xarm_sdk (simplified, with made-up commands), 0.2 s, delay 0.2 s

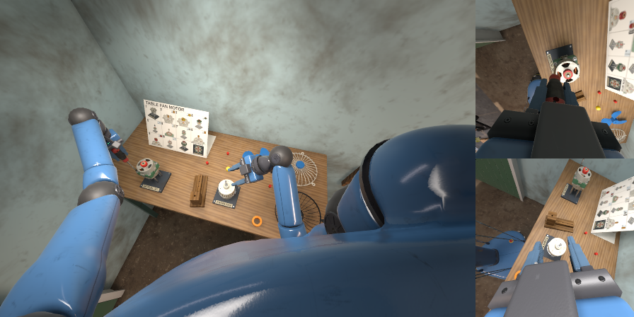R 393 -119 1126, 29 63 -72, 95 -9 30, 50. L 687 322 1100, 0 0 -100, 49 -87 0, 31. Base. Camera 96 -24 1752, 50 -19 -84, -35 -94 0
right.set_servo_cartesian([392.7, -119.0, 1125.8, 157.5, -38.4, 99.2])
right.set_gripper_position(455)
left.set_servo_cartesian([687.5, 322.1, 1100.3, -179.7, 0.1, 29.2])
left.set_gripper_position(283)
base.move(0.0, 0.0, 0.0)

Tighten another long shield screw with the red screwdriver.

right.set_servo_cartesian([392.5, -119.1, 1125.8, 157.5, -38.5, 99.2])
left.set_servo_cartesian([688.0, 322.3, 1101.0, -180.1, -0.1, 83.4])
left.set_gripper_position(0)
base.move(-0.2, 0.0, 0.0)
